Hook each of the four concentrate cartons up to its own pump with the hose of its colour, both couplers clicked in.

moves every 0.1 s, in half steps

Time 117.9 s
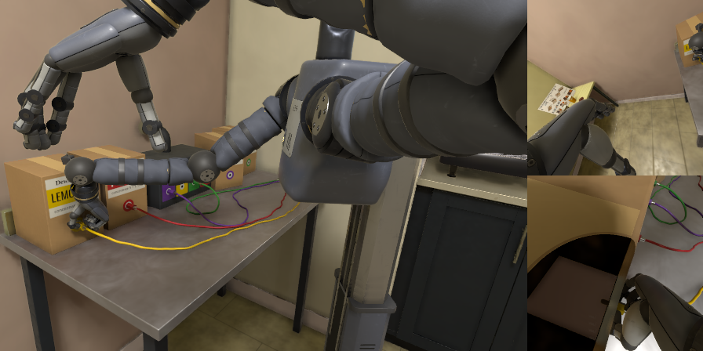C518 R375618458447584488549542577003t513535604i518561607m507545563r489543556l478542551e462568471 L458521337500600500600500507096t515512623i521394624m504394625r487393622l472396602e538494286

R491498507t502505498i501493497
R502500502t500499500i499500500e506508511
R504502499t500497501i499501500
R504502499t500496500i500502500
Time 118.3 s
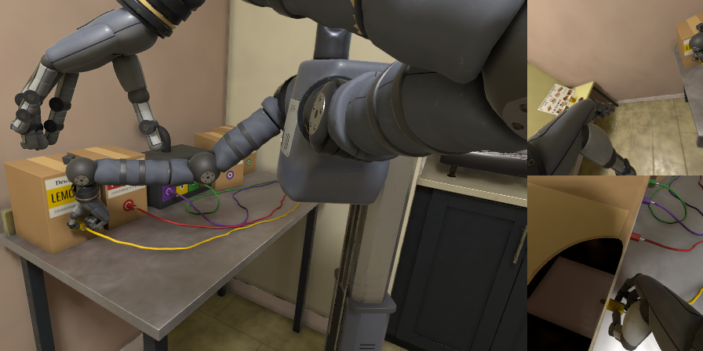C518 R375618458447584488548542577006t513533605i518563608m507545563r489543556l478542551e463569472 L456521338500600500600500507096t515512623i521394624m504394625r487393622l472396602e538494286

R506500499t500496499i500503499
R510500497t501493501i499506499m500499505r500498504l501498503
R517500489t503495501i499504500m500498507r500499503l500499503
R524502486500500502500m500498507r500498507l501498505
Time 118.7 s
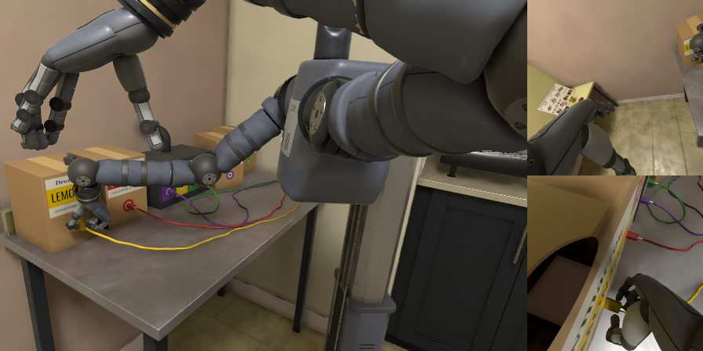C518 R378618457447584488548542577015t514526606i517568607m507543567r490542559l478541553e464570472 L457521338500600500600500507096t515512623i521394624m504394625r487393622l472396602e538494286

R519500489m499500506r500500504l500499503
R510500497t501500500r500500504
Rm500501503r500500502l500500502
R502500500r500500502
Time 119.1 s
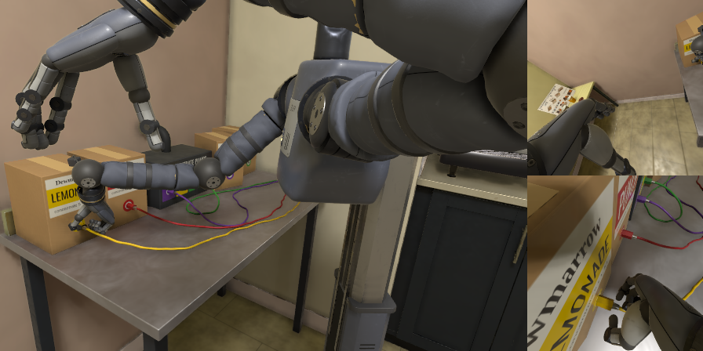C518 R380618456446583488548542577015t516525606i517568608m506543573r490541563l478540556e466573473 L457521338500600500600500507096t515512623i521394624m504394625r487393622l472396602e538494286

Rr500500502l501500502
hold
R502496500r500499501l501500501 L500504498
R507476493500492500500 L491530483502498500500
R514452486500484500500l500500501 L483558468504496501500
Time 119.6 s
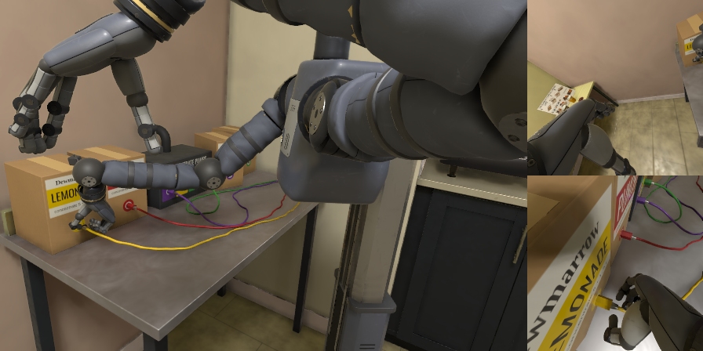C518 R381617455446583487547542577015t516525606i517568608m506543574r490541566l479539559e467573473 L456522338500600500600500507096t515512623i521394624m504394625r487393622l472396602e537498285

R522438471500474502500 L480574458506496501500
R528432454501466504500 L480578457506498501500
R528426443501464504500e503502508 L479578457506496501500e486646512
R528422441501464504500e494494501 L480578458504496499500
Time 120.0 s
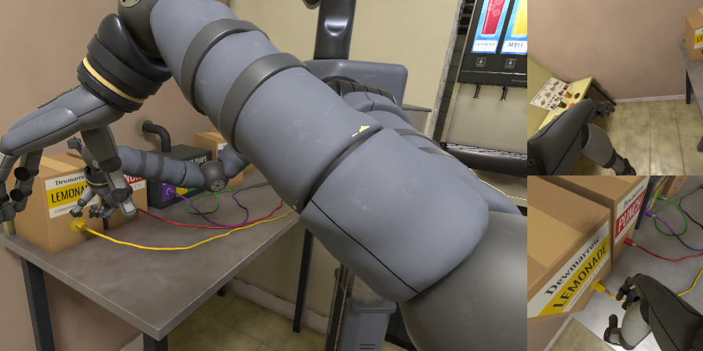C518 R387601445449582475526543587015t516525606i517568608m506543574r490540566l478539560e469575475 L451540328499600506599500510096t515512623i521394624m504394625r487393622l472396602e533530285

R528418441501464506500e489490496 L480580460504496499500
R528420439501466506500e481484497 L481578464506496501500
R522426442501470504500e453452535 L484572474506494501500
R521436450500474502500e436424562 L486566486504494501500
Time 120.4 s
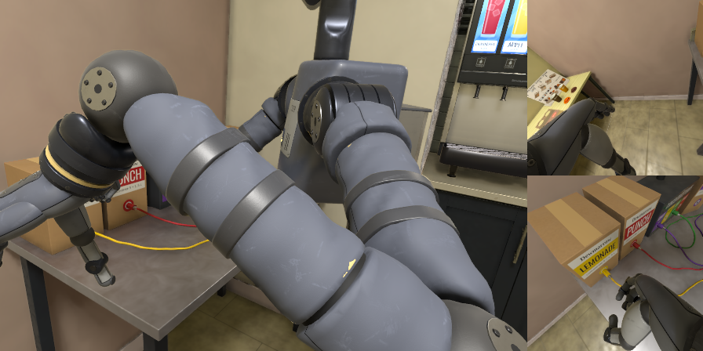C518 R393583432454580463501543590015t516525606i517568608m506543574r490540566l478539560e463570478 L447557320499599510599500514096t515512623i521394624m504394625r487393622l472396602e537547290

R522440458500476500500e441418553 L486564500505494503500
R528434454500472500500e448418532 L487570520507494503500
R534424444502468502500e452418515 L489572538508492503500
R538418440502466502500e458418500 L496564555510492503500
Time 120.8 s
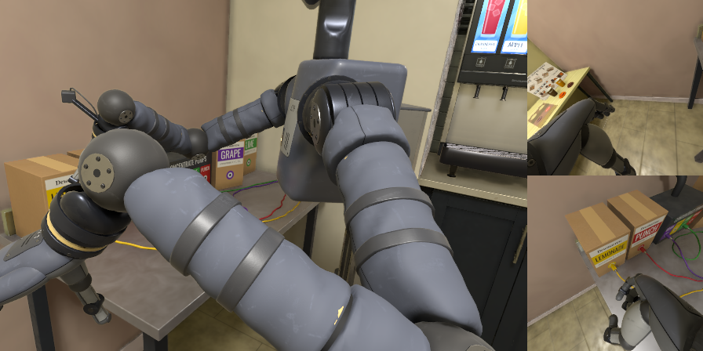C518 R398571423460580456485541590015t516525606i517568608m506543574r490540566l478539560e452552485 L444570323497599515598500518096t515512623i521394624m504394625r487393622l472396602e539556295

R537418438502466500500e464420491 L500552569510492503500
R538420440502466500500e471422482 L502538581508494503500
R538422440502468502500e475418479 L503530587507494503500
R540420440502468502500e477404479 L505526588506494501500
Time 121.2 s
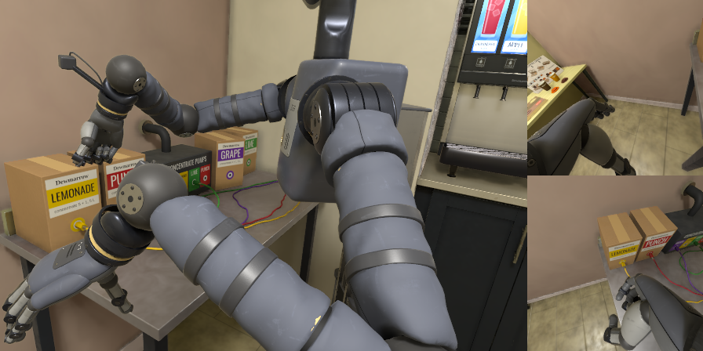C518 R408552407472581449460538583015t516525606i517568608m506543574r490540566l478539560e445534482 L444581341494597522597501524096t515512623i521394624m504394625r487393622l472396602e538565301

R540420440502466502500e481392483 L507524588506494501500
R539422438502466502500e489390479 L506522586507494503500
R539422438502468502500e498390474 L506524586507494503500
R539422438502468502500e506388475 L507524588506494501500
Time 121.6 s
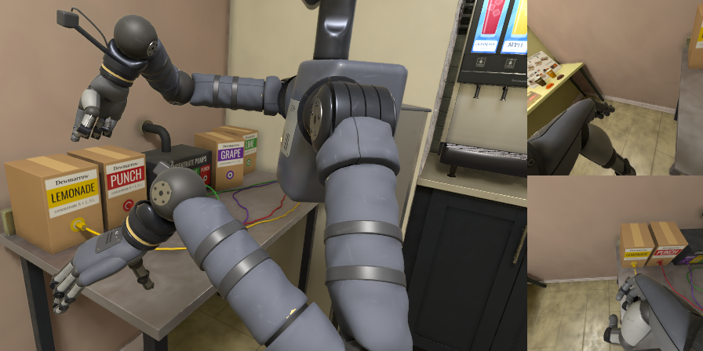C518 R416537395482582446442536573015t516525606i517568608m506543574r490540566l478539560e442511477 L445586358491596525596501528096t515512623i521394624m504394625r487393622l472396602e532576311

R539424436502468502500e516388471 L507524588508494501500
R539424436502468502500e526390468 L507524588508494501500
R537422436502468502500e527416462 L506524586506494501500
R537422434501466504500e526438458 L506524586507494503500
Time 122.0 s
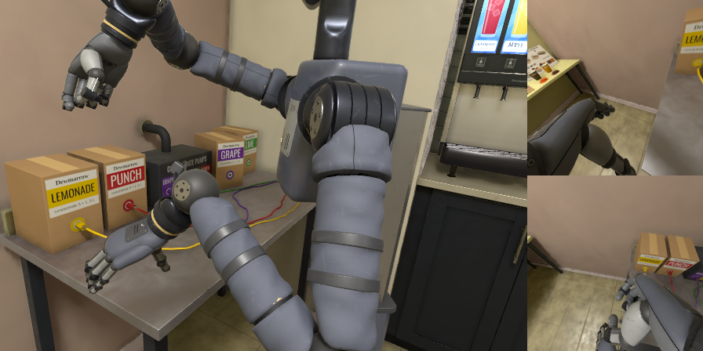C518 R426518379496583445424533556015t516525606i517568608m506543574r490540566l478539560e447488469 L447592379489595530594500533096t515512623i521394624m504394625r487393622l472396602e528586325

R537426432501466504500e534432457 L506526586507494503500
R535426432500468502500e545420459 L506526586506494501500
R533428435500470502500e551422458 L507520576506494501500
R530436441498474502500e549436463 L504510544
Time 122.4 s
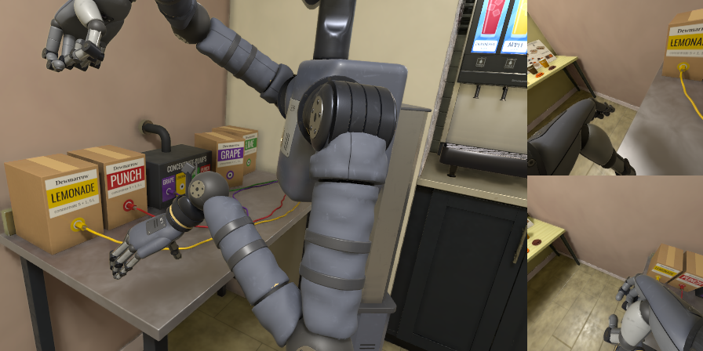C518 R433504366506584446413532538015t516525606i517568608m506543574r490540566l478539560e456472460 L448597396486593534593500537096t515512623i521394624m504394625r487393622l472396602e527592340

R524452454498480502500e540456470
R511474476500488502500e522478485
L500500498
hold
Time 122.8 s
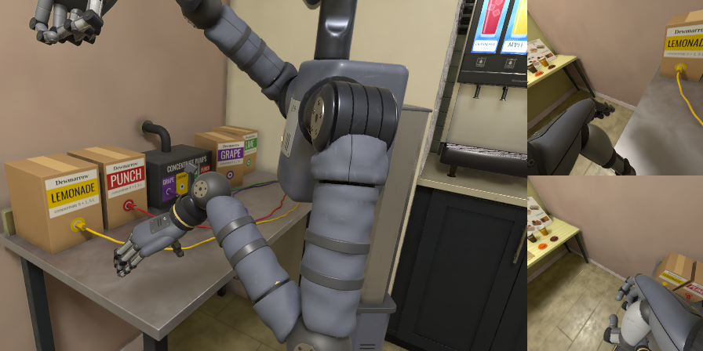C518 R437495358512584447409530527015t516525606i517568608m506543574r490540566l478539560e462466455 L448597399486593535592500538096t515512623i521394624m504394625r487393622l472396602e527593341

R499502504
hold
hold
R502500498
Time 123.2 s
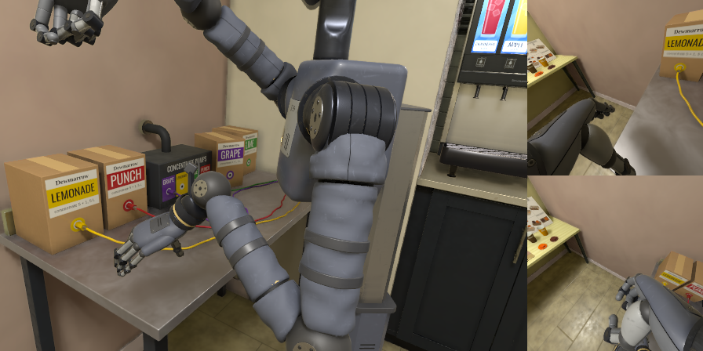C518 R437495359512584447409530527015t516525606i517568608m506543574r490540566l478539560e462466456 L448597399486593535593500538096t515512623i521394624m504394625r487393622l472396602e527593341

R502500498
hold
hold
hold
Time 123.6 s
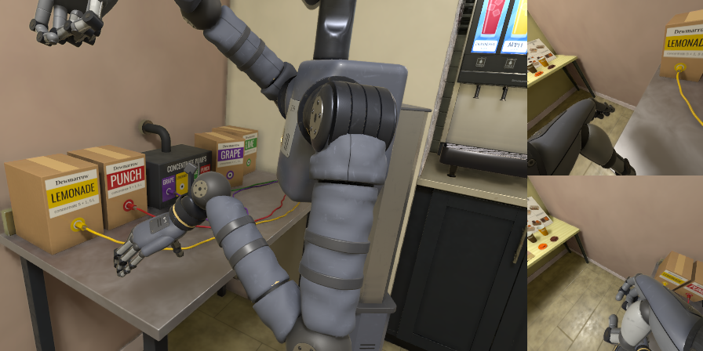C518 R437495358512584447409530527015t516525606i517568608m506543574r490540566l478539560e462466455 L448597399486593535593500538096t515512623i521394624m504394625r487393622l472396602e528593341

hold
B497500501
B489500502
B479500503
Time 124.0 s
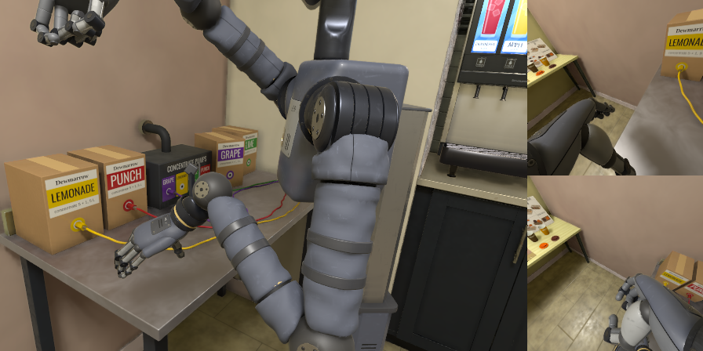C518 R439496357513584447408531526015t516525606i517568608m506543574r490540566l478539560e463466454 L449598398486593534592500539096t515512623i521394624m504394625r487393622l472396602e531593341

B470500500
B462501499
B454501501
B446501504
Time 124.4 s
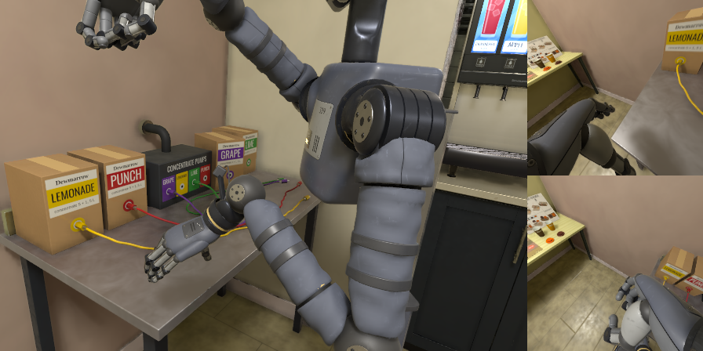C518 R455495355514584447408530524015t516525606i517568608m506543574r490540566l478539560e478466454 L464598397485593534591500541096t515512623i521394624m504394625r487393622l472396602e549593343

B441501507
B437501510
B434501512
B432501514
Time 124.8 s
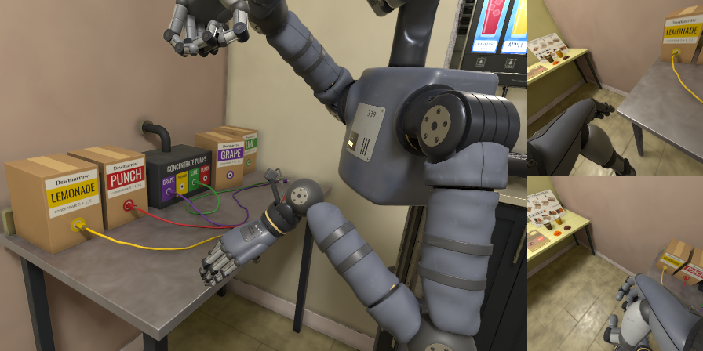C518 R487495355516584448407530520015t516525606i517568608m506543574r490540566l478539560e504466454 L495598397483593534589500545096t515512623i521394624m504394625r487393622l472396602e579593346

B432501515
B433501516
B436501517
B440500517
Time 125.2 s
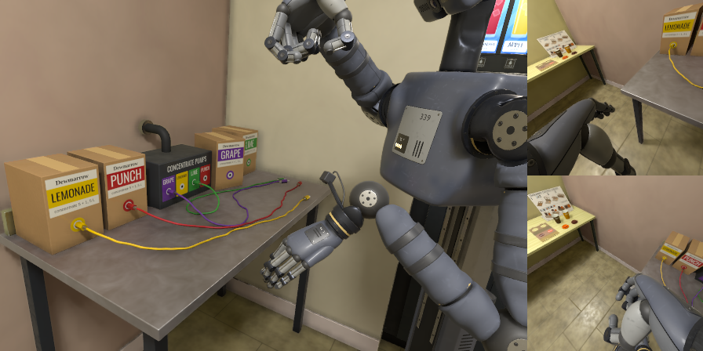C518 R516495356518584448406530517015t516525606i517568608m506543574r490540566l478539560e532466456 L522597398482593533588500548096t515512623i521394624m504394625r487393622l472396602e611593350

B445500516
B451501513
B458501511
B466501511
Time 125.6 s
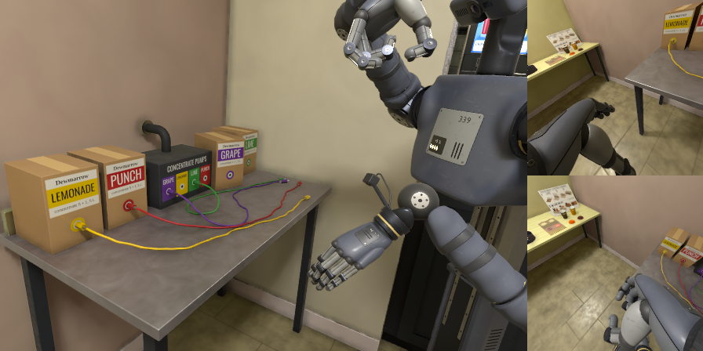C518 R545495357520584449405530513015t516525606i517568608m506543574r490540566l478539560e553466457 L549597399480593532586500552096t515512623i521394624m504394625r487393622l472396602e635593355

B476501510
B486501507
B495501503
B499501495
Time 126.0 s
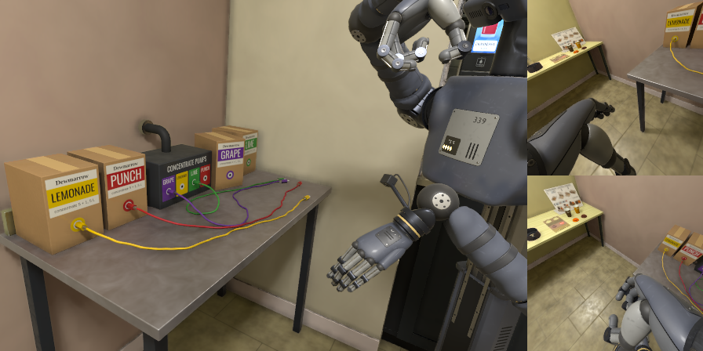C518 R554495357521584450405530511015t516525606i517568608m506543574r490540566l478539560e560466457 L556597399480593532584500554096t515512623i521394624m504394625r487393622l472396602e644593356

B500501486
B500501477
L502498504 B500501470
B500501462
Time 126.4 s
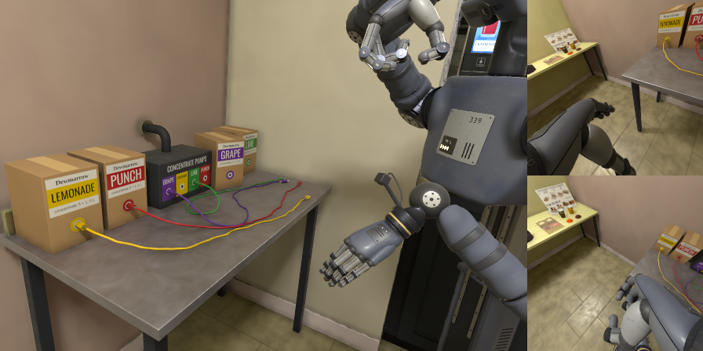C518 R548495363518584449406530516015t516525606i517568608m506543574r490540566l478539560e561466462 L553597404482593533587500549096t515512623i521394624m504394625r487393622l472396602e639593357

R500500502 L500500502 B500501456
R496500502 B500501449
B500501443
B501501438
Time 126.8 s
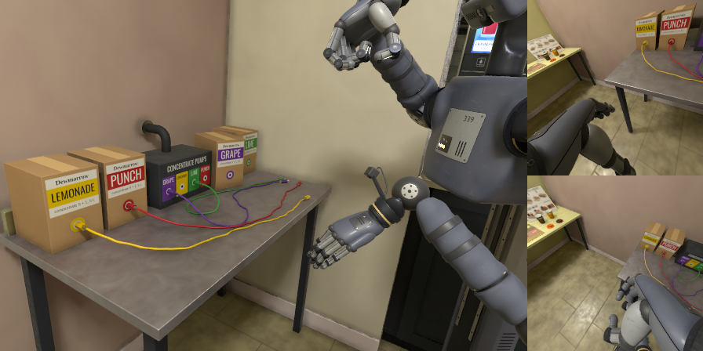C518 R537495379510584446410530530015t516525606i517568608m506543574r490540566l478539560e565466475 L549598419487593535594500535096t515512623i521394624m504394625r487393622l472396602e627593359

B501501433
L500500502 B500501428
R501500502500502500500 L501500502 B500501424
B500501422
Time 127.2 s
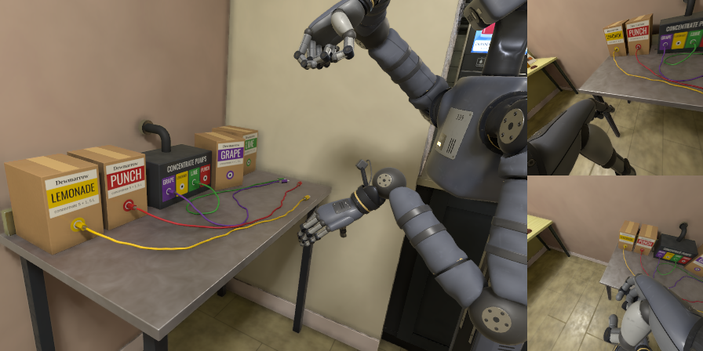C518 R528495401500584445417530546015t516525606i517568608m506543574r490540566l478539560e574466493 L547598438494593537599500517096t515512623i521394624m504394625r487393622l472396602e610593366

B501501420
B501501419
B501501417
B501501417
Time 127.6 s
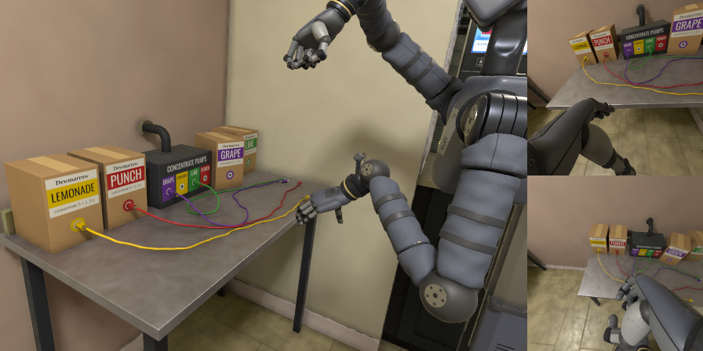C518 R521495436485584448433530568015t516525606i517568608m506543574r490540566l478539560e590466509 L550598466504593537599500489096t515512623i521394624m504394625r487393622l472396602e593593378

B501501418
B501501420
B500501423
B501501426
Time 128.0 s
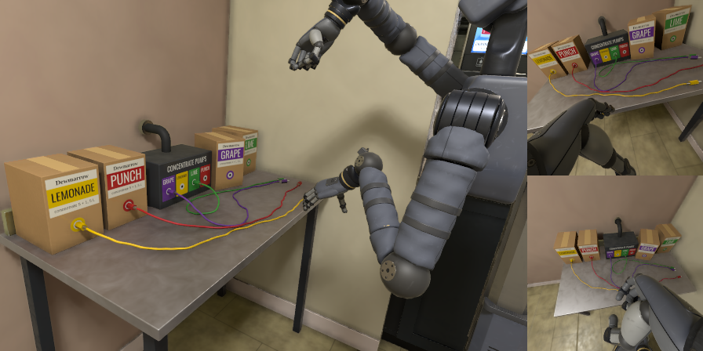C518 R524495467472584453452530582015t516525606i517568608m506543574r490540566l478539560e608466521 L560598489513593535594500465096t515512623i521394624m504394625r487393622l472396602e579593393

B501501431
B501501435
B501501440
B501501446
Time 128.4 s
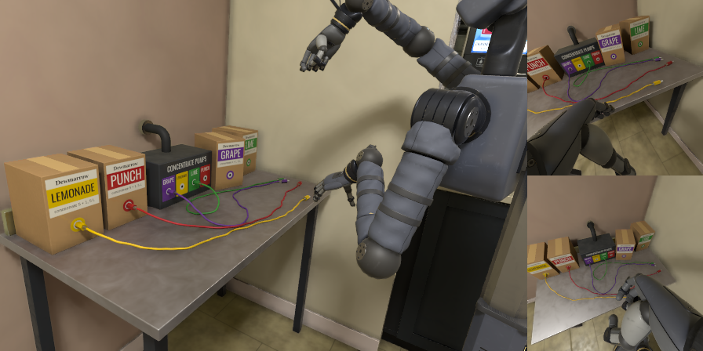C518 R532495491464584459469530590015t516525606i517568608m506543574r490540566l478539560e625466528 L571598506520593532585500447096t515512623i521394624m504394625r487393622l472396602e571593408

B501501453
R499500497 B501501460
B501501467
B501501475
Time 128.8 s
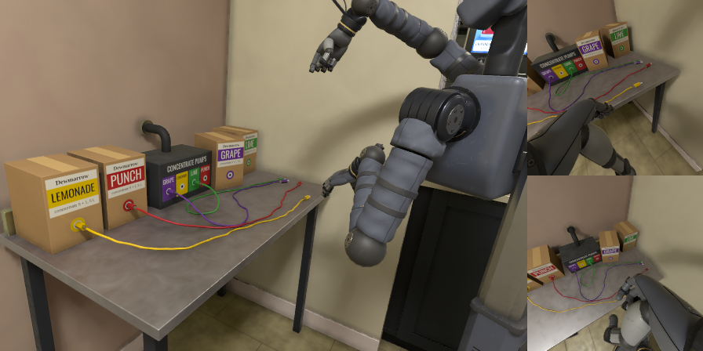C518 R539495505459584464481530593015t516525606i517568608m506543574r490540566l478539560e636466530 L580598516524593529578500437096t515512623i521394624m504394625r487393622l472396602e568593418

L498500499 B500501483
R499500497500498500500 L497500497 B500501491
B503501498
B510502501
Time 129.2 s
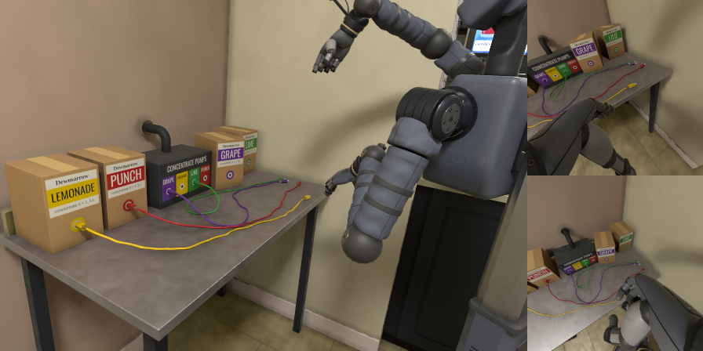C518 R541495508458584465483530594015t516525606i517568608m506543574r490540566l478539560e639466531 L582597517524593528576500435096t515512623i521394624m504394625r487393622l472396602e567593420

B519501499
L496502505 B529501492
B539500487
B547500487
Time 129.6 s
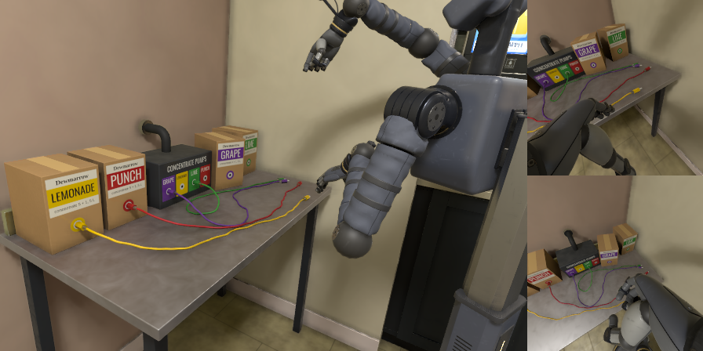C518 R533495515459584465481530593015t516525606i517568608m506543574r490540566l478539560e630466541 L574597525524593529577500436096t515512623i521394624m504394625r487393622l472396602e561593429

B554499487
B559499487
B563498488
B566498490
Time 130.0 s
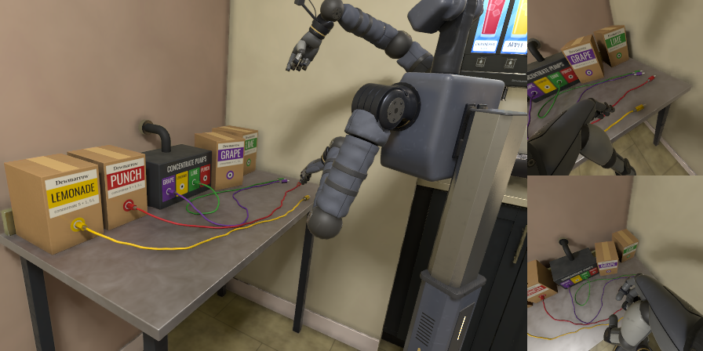C518 R520495538458584465481530594015t516525606i517568608m506543574r490540566l478539560e617466562 L561597548524593529577500436096t515512623i521394624m504394625r487393622l472396602e547593451

B568498492
B567497494
B565497495
B562497498
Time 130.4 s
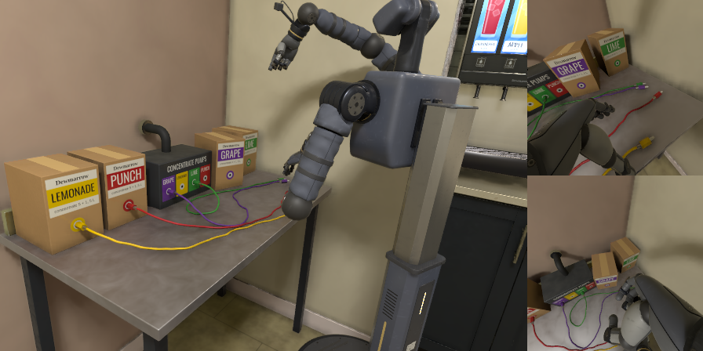C518 R505495565458584465483530594015t516525606i517568608m506543574r490540566l478539560e603466587 L546598574525593528576500435096t515512623i521394624m504394625r487393622l472396602e531593477

B557498501
B550498502
R502498494 B542498502
B534498502
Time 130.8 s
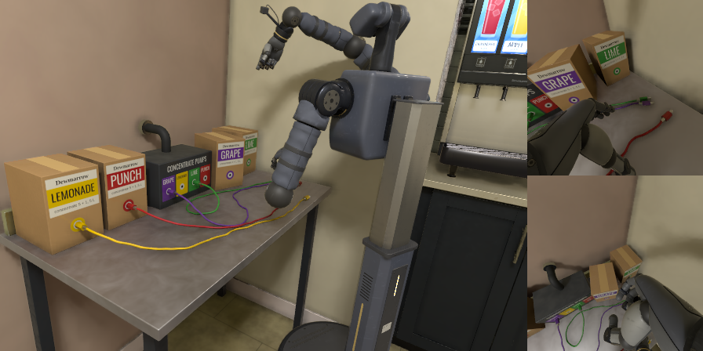C518 R495496583458584465483531594015t516525606i517568608m506543574r490540566l478539560e592466606 L536598592525593528575500434096t515512623i521394624m504394625r487393622l472396602e520593496

B525498504
B514498504
hold
hold
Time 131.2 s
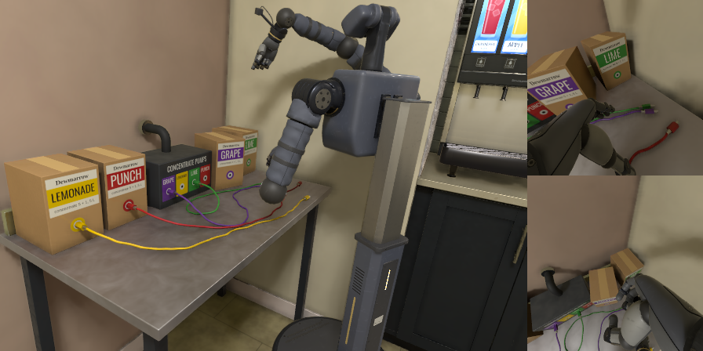C518 R490496591458584465483531594015t516525606i517568608m506543574r490540566l478539560e588466612 L531598600525593528576500435096t515512623i521394624m504394625r487393622l472396602e516593502

hold
hold
hold
hold
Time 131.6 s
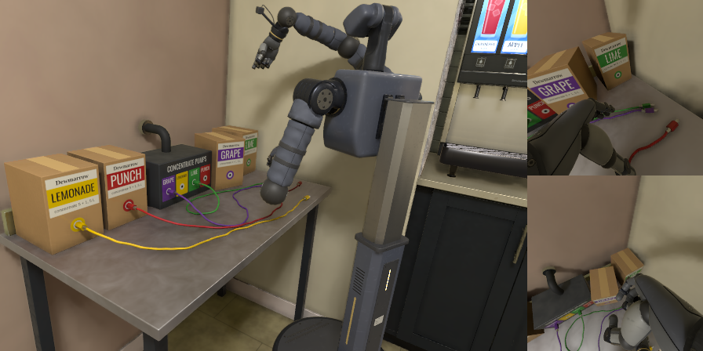C518 R490495589458584465482530594015t516525606i517568608m506543574r490540566l478539560e588466612 L531597599524593529576500435096t515512623i521394624m504394625r487393622l472396602e516593502

hold
hold
hold
hold
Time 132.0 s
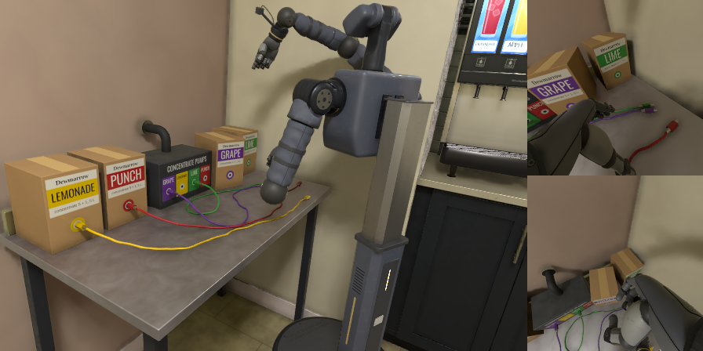C518 R490495590458584465482530594015t516525606i517568608m506543574r490540566l478539560e588466612 L531597599524593528576500435096t515512623i521394624m504394625r487393622l472396602e516593502

B500500500
Li499500500m500510500r500504501
Li497500500m500534493r500524499l501512505
Li495500500m501554471r501558481l505543504
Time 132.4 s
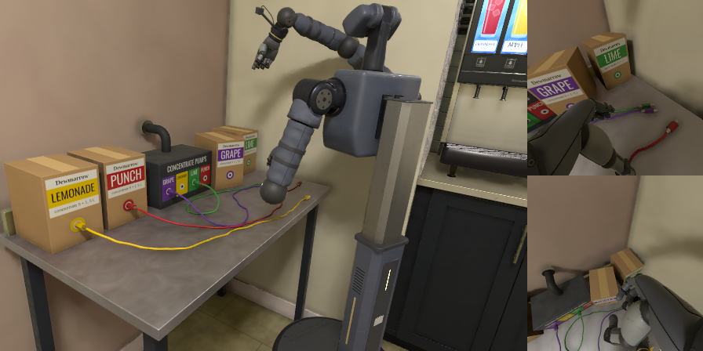C518 R490495590458584465483530594015t516525606i517568608m506543574r490540566l478539560e588466612 L531598599524593528576500435096t515512623i520394624m504409624r487402623l472399604e516593502

Li495500500m502548457r502559455l507562480
Lm502525463r503536451l505548456
Ll503520459
Lm500502493
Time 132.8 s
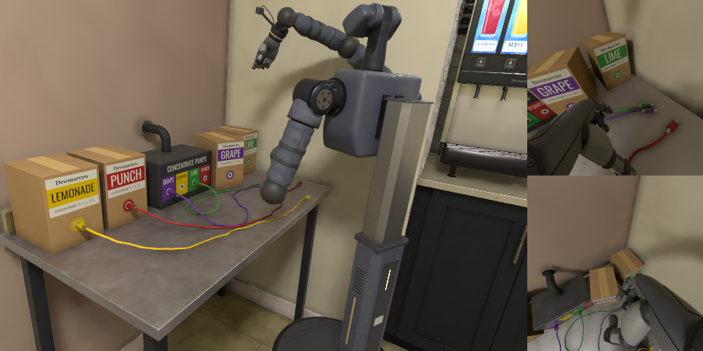C518 R490495590458584465483530594015t516525606i517568608m506543574r490540566l478539560e588466612 L531597599524593528576500435072t515512623i515395624m506456580r490461572l479462568e516593502

Lm500500495r500500497l500499492
Lm500500496r500500498
Lr500500498
Lr500500498
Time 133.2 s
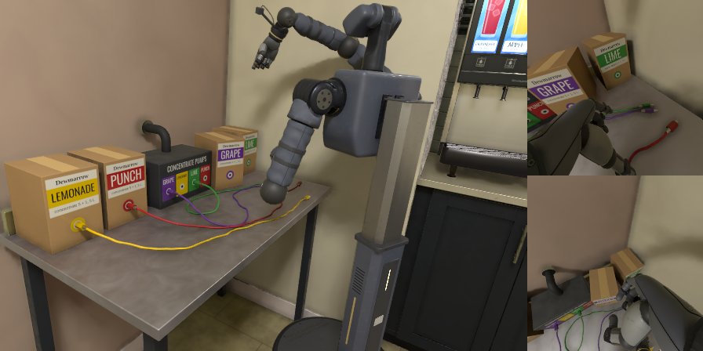C518 R490495590458584465483530594015t516525606i517568608m506543574r490540566l478539560e588466612 L531597599524593528576500435072t515512623i515395624m506456575r490461569l478461560e516593502

Lr500500498
hold
Lr500499499
Lr500499499
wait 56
L516516491503500497500t500492502i500514502
L532536479506500494500t500488501i500517498
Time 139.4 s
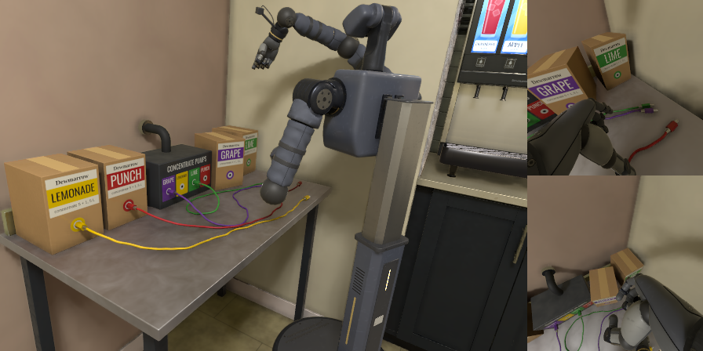C518 R490495590458584465483530594015t516525606i517568608m506543574r490540566l478539560e588466612 L533599598525592529576500435068t515511624i515398625m506456575r490460566l478461560e517593500

L546552465506502494500t500488501i500515496
L555560455509502492500t500491498i500512485
L560560448509502492500t500491493i501511485
L561556445509502492500t500488486i501510489e524478415
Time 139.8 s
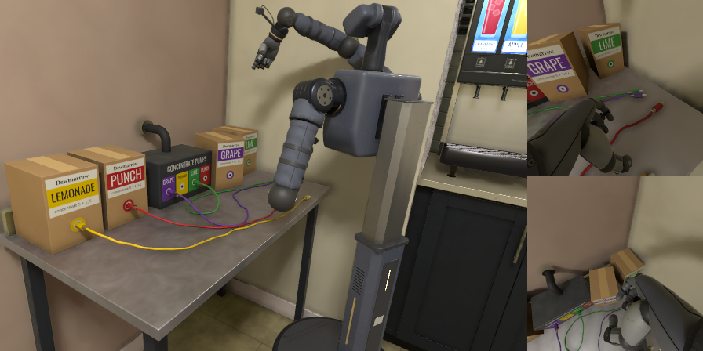C518 R490495590458584465482530594015t516525606i517568608m506543574r490540566l478539560e588466612 L544611590531589534575500434042t515495622i515421611m506456575r490460566l478461560e523591482

L563548445509502492500t500489484i501510496e524474422
L563542445509500492500t501489489i501506500e531472428
L548536457508500494500t501489495i501505500
L532530473506500496500t500495500i500501500
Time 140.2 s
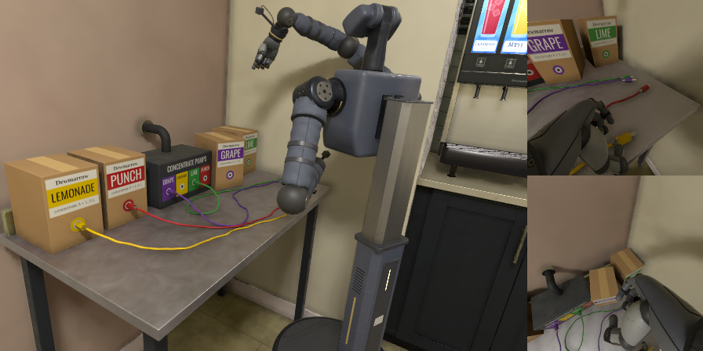C518 R490495590458584465482530594015t516525606i517568608m506543574r490540566l478539560e588466612 L557620579535585540575500433022t516480607i517430608m506456575r490460566l478461560e529586467

L515518486t500496499i501508498m500500498r500500499l501500498
Lt500502500i500501500m500500499r499500500l500500499
Lt501497499r500500501
Lt501494498i501504498r500500499
